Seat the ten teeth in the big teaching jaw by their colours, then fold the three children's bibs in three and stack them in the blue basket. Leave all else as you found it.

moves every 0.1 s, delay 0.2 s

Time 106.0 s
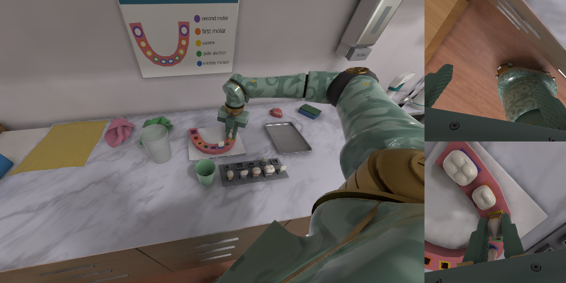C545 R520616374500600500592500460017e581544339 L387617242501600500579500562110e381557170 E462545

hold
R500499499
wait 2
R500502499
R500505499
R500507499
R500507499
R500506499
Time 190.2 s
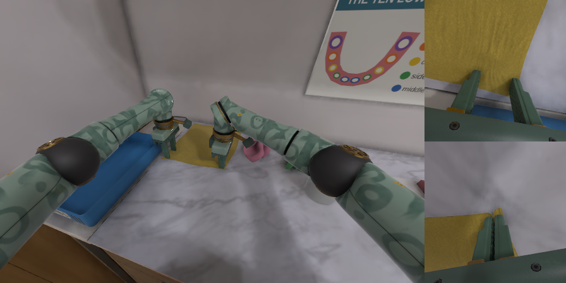C536 R509604356500600500470500405002e557552302 L458605374500600500470500405040e434551306 E502536

L500501500500500500497
L500501500500500500508
L500501500500500500497
hold
L500501499500500500497
hold
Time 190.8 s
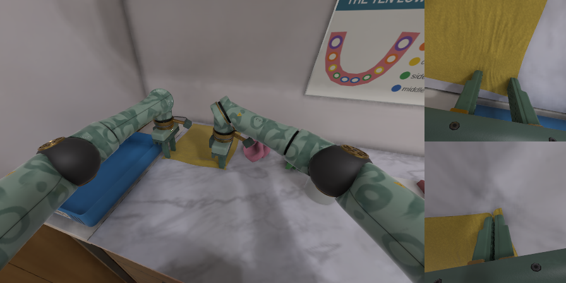C536 R509604356500600500470500405002e557552302 L458605375500600500470500405034e434551306 E502536

L500501500500500500497
hold
L500501500500500500497
hold
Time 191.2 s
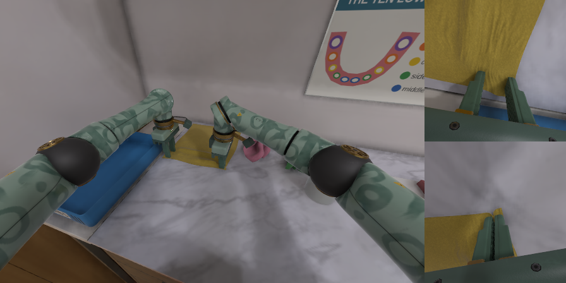C536 R509604356500600500470500405002e557552302 L458605374500600500470500405029e434551306 E502536

L500501500500500500497
hold
L500501499500500500497
hold
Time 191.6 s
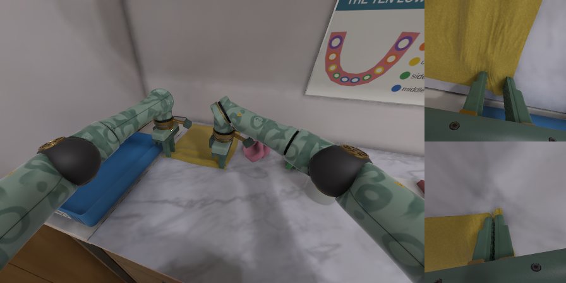C536 R509604356500600500470500405002e557552302 L458605375500600500470500405023e435550306 E502536

L500501500500500500497
hold
L500501500500500500497
hold
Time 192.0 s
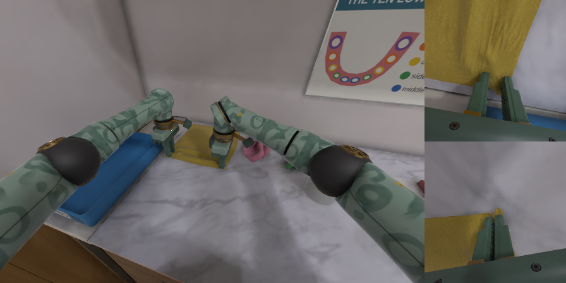C536 R509604356500600500470500405002e557552302 L458605375500600500470500405017e435550306 E502536

L500501499500500500497
hold
L500501500500500500497
hold
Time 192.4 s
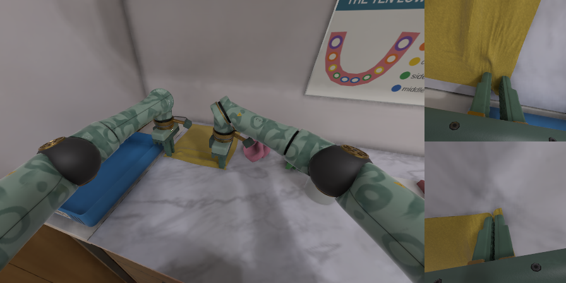C536 R509604356500600500470500405002e557552302 L458605374500600500470500405012e434551306 E502536

L500501499500500500497
hold
L500501500500500500497
hold
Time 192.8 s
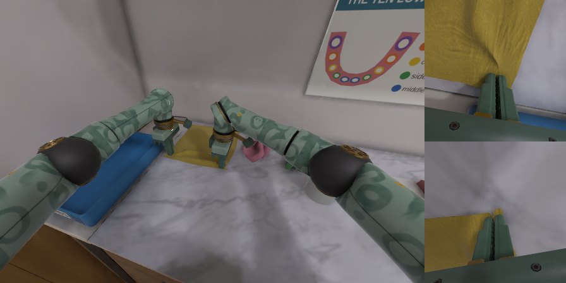C536 R509604356500600500470500405002e557552302 L458605374500600500470500405003e434551306 E502536

hold
hold
R500496495500500500505 L499495495
R500491490 L499490491500500500505
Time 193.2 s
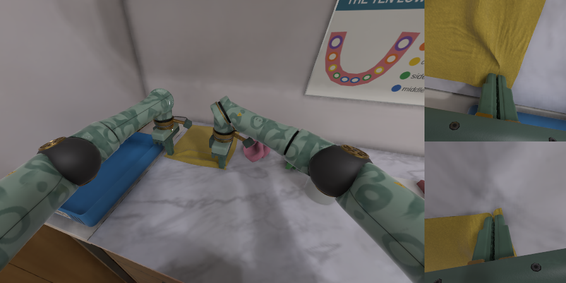C536 R509604356500600500470500405002e557552302 L458605375500600500470500405001e435551306 E502536

R499490482 L498488483
R498491474 L499489475
R498495470 L498495470
R499498469 L497498469
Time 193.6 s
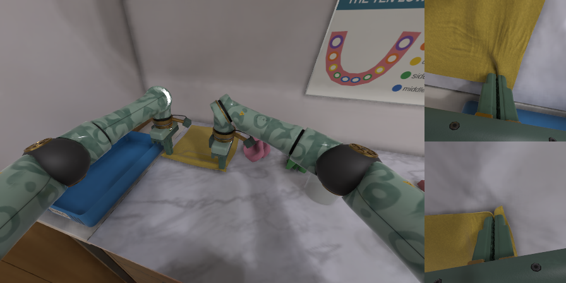C536 R508601351500600501470501405002e563551301 L458601369500600500470500405001e423551304 E502536

R499500469 L497500468
R498500469 L498500468e471497489
R498500469 L498500468e475497490
R498500469 L498499469
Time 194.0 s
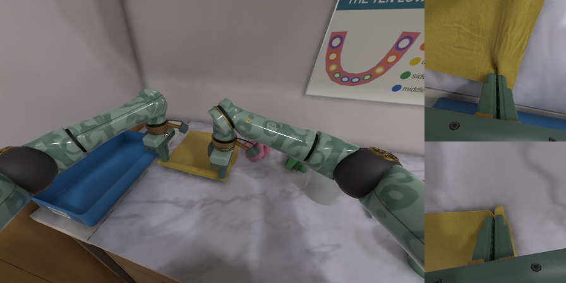C536 R508601339500600501470501405002e569553301 L457600358500600501470501405001e413553301 E502536

R498500469 L498499468500500500500
R498500469 L498500468
R498499469 L498500469
R498499470 L498500469
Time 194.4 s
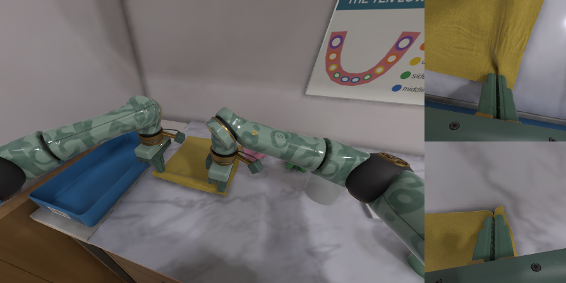C536 R507601324500600501470501405002e575556300 L456600343500600501470501405001e400551295 E502536

R498500470 L498500469
R498500469 L498499468
R498500469 L498499469
R499500469 L498499469
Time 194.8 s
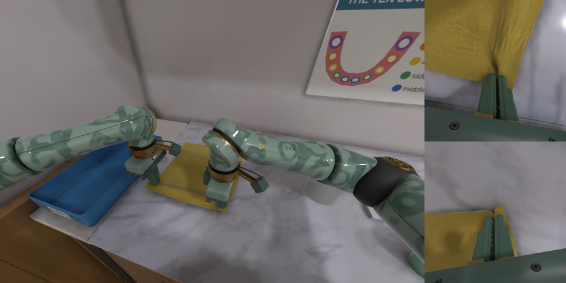C536 R506601312500600501470501405002e577557299 L456600330500600501470501405001e393551291 E502536

R499500469e500499500 L498500469
R498500470e499497501 L498500469
R496502470 L497503470
R495505471 L496505471
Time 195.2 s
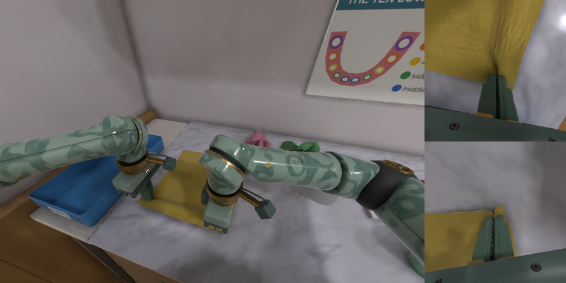C536 R506601300500600501470501405002e577558299 L455600319500600501470501405001e389550288 E502536

R495507477 L495507477
R496506483 L496506483
R497504491 L497504490
R499501497
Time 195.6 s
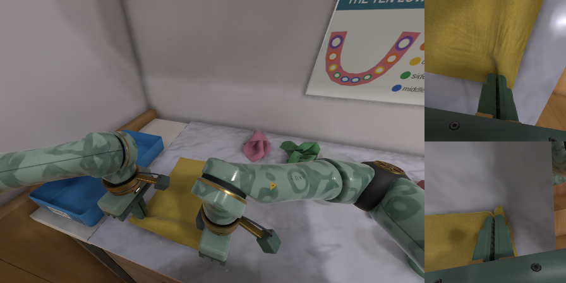C536 R504603288500600501470501405002e574560299 L453603306500600500470500405001e384551283 E502536

hold
hold
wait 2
Re502488502
Re503474504
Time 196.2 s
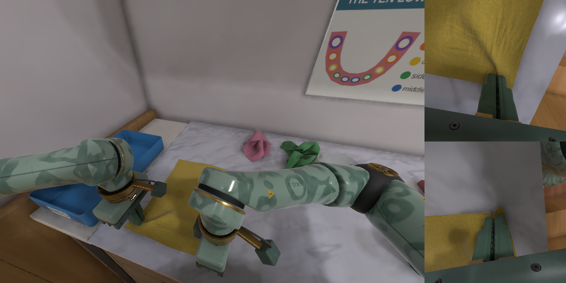C536 R503604286500600500470500405002e573561299 L452603305500600500470500405001e384551282 E502536

Re503467505
Re501465504
Re499464502
Re498465501
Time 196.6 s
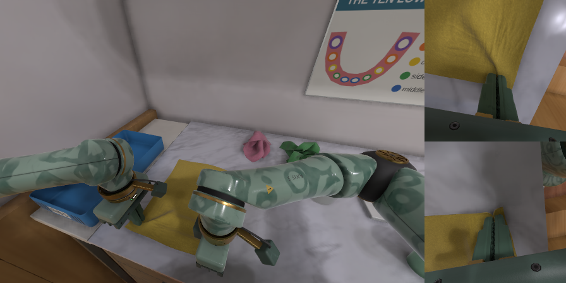C536 R503604287501600501470501405002e574548301 L452603305500600500470500405001e384551283 E502536

hold
hold
Re500497500
hold
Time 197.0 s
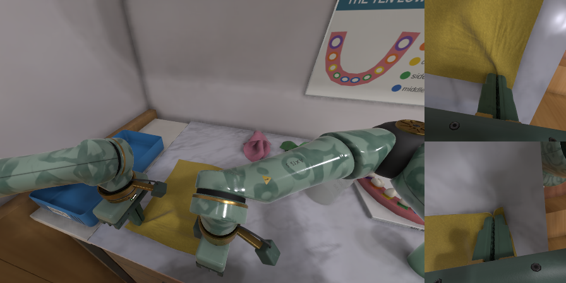C536 R503604286500600500469500405002e574539301 L452603305500600500470500405001e384551282 E502536

hold
R500498500500500500524 L500499500500500500524
R500497500 L500498500
R500495499 L500495499
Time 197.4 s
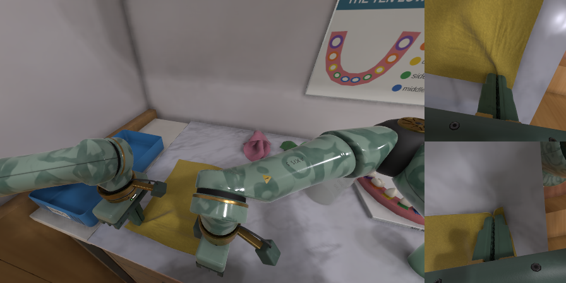C536 R503604286500600500469500405002e573538301 L452603305500600500470500405001e384551282 E502536

R500494498 L500493497
R498494492 L497493489
R496495486 L494495482
R496496489 L495497486
